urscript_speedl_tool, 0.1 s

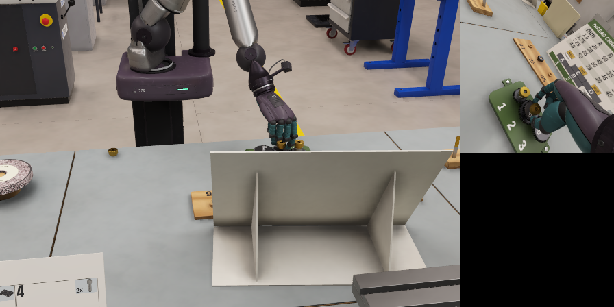R 134 640 1274, 0 100 0, 60 -1 -80, 16, tips 10 25 124, 21 67 125, 7 45 69, -10 42 62, -21 41 56. Base. Camera 699, 0 47 88, 100 0 0

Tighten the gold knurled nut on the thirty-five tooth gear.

speedl(in_tool([0.000, 0.000, 0.000, 0.00, 0.00, 0.00]), a=5)
rq_move(240)
set_thumb([-0.008, 0.023, 0.004])
set_index([0.009, -0.030, 0.004])
set_middle([0.000, 0.000, 0.000])
set_ring([0.000, 0.000, 0.000])
set_little([0.000, 0.000, 0.000])
set_base([0.000, 0.000, 0.00])
